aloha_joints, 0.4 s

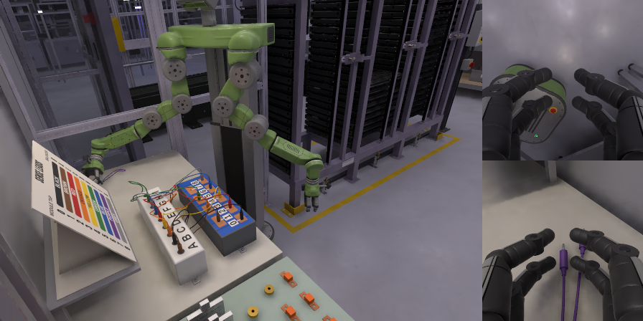R joints 45 -3 59 19 93 -86 16, 579 -388 874, 77 48 -42, 53 -85 0, 16, tips 19 -16 147, 18 16 147, -18 16 147, -18 -16 147. L joints 105 -35 76 24 159 76 -98, 4 489 671, 0 1 -100, 89 47 0, 24, tips 18 20 146, 18 -20 147, -18 -20 147, -18 20 147. Torso joints 740. Base. Camera 1123 811 1586, -74 -47 -49, -51 86 -6
[1.830, -0.615, 1.325, 0.419, 2.772, 1.322, -1.717, 0.19, 0.018, 0.020, 0.146, 0.018, -0.020, 0.147, -0.018, -0.020, 0.147, -0.018, 0.020, 0.147, 0.793, -0.052, 1.034, 0.326, 1.624, -1.507, 0.284, 0.12, 0.019, -0.016, 0.147, 0.018, 0.016, 0.147, -0.018, 0.016, 0.147, -0.018, -0.016, 0.147, 0.740, 0.000, 0.000, 0.000]

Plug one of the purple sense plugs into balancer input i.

[1.830, -0.615, 1.334, 0.404, 2.775, 1.315, -1.716, 0.19, 0.018, 0.020, 0.146, 0.018, -0.020, 0.147, -0.018, -0.020, 0.147, -0.018, 0.019, 0.147, 0.796, 0.008, 0.927, 0.304, 1.639, -1.472, 0.208, 0.12, 0.019, -0.016, 0.147, 0.018, 0.016, 0.147, -0.018, 0.016, 0.147, -0.018, -0.016, 0.147, 0.740, 0.000, 0.000, 0.000]
